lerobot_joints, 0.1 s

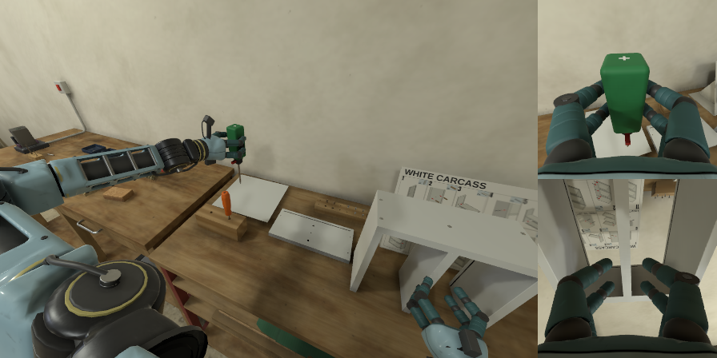R joints 1 24 -37 118 -46 -26 -24, 529 -51 184, 94 35 2, -35 94 3, 38, tips 18 -27 131, 19 27 131, -19 27 131, -19 -27 131. L joints 67 117 -75 113 -132 2 -42, 497 557 356, 98 8 -19, 8 -100 -2, 34, tips 20 22 129, 19 -28 131, -19 -27 130, -19 24 130. Torso joints 749. Base. Head 43 34. Camera 117 63 628, 61 56 -56, 68 -73 0
{"right_j1.pos": 1.0, "right_j2.pos": 24.5, "right_j3.pos": -37.4, "right_j4.pos": 117.7, "right_j5.pos": -46.1, "right_j6.pos": -26.2, "right_j7.pos": -24.4, "right_grip.pos": 34, "right_thumb_x.pos": 18.4, "right_thumb_y.pos": -27.0, "right_thumb_z.pos": 131.3, "right_index_x.pos": 18.6, "right_index_y.pos": 27.2, "right_index_z.pos": 131.1, "right_middle_x.pos": -18.6, "right_middle_y.pos": 26.9, "right_middle_z.pos": 130.9, "right_ring_x.pos": -18.6, "right_ring_y.pos": -26.8, "right_ring_z.pos": 131.0, "left_j1.pos": 67.3, "left_j2.pos": 117.1, "left_j3.pos": -75.2, "left_j4.pos": 113.3, "left_j5.pos": -132.1, "left_j6.pos": 2.4, "left_j7.pos": -41.8, "left_grip.pos": 31, "left_thumb_x.pos": 19.7, "left_thumb_y.pos": 22.3, "left_thumb_z.pos": 128.7, "left_index_x.pos": 18.6, "left_index_y.pos": -28.3, "left_index_z.pos": 130.8, "left_middle_x.pos": -18.6, "left_middle_y.pos": -26.9, "left_middle_z.pos": 130.4, "left_ring_x.pos": -18.6, "left_ring_y.pos": 23.7, "left_ring_z.pos": 129.8, "t1.pos": 749.4, "forward.pos": 0.0, "left.pos": 0.0, "turn_left.pos": 0.0, "pan.pos": 43.0, "tilt.pos": 33.9}

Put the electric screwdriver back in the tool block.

{"right_j1.pos": 1.0, "right_j2.pos": 24.5, "right_j3.pos": -37.3, "right_j4.pos": 117.7, "right_j5.pos": -46.2, "right_j6.pos": -26.2, "right_j7.pos": -24.3, "right_grip.pos": 34, "right_thumb_x.pos": 18.4, "right_thumb_y.pos": -26.9, "right_thumb_z.pos": 131.3, "right_index_x.pos": 18.6, "right_index_y.pos": 27.6, "right_index_z.pos": 131.0, "right_middle_x.pos": -18.6, "right_middle_y.pos": 27.0, "right_middle_z.pos": 130.8, "right_ring_x.pos": -18.6, "right_ring_y.pos": -27.8, "right_ring_z.pos": 130.9, "left_j1.pos": 79.7, "left_j2.pos": 124.7, "left_j3.pos": -93.4, "left_j4.pos": 113.2, "left_j5.pos": -136.1, "left_j6.pos": -3.7, "left_j7.pos": -45.0, "left_grip.pos": 17, "left_thumb_x.pos": 18.7, "left_thumb_y.pos": -16.8, "left_thumb_z.pos": 104.9, "left_index_x.pos": 17.6, "left_index_y.pos": 29.6, "left_index_z.pos": 83.9, "left_middle_x.pos": -19.6, "left_middle_y.pos": 29.8, "left_middle_z.pos": 83.5, "left_ring_x.pos": -19.6, "left_ring_y.pos": -29.6, "left_ring_z.pos": 85.6, "t1.pos": 749.5, "forward.pos": -0.2, "left.pos": 0.0, "turn_left.pos": 0.0, "pan.pos": 42.9, "tilt.pos": 33.9}
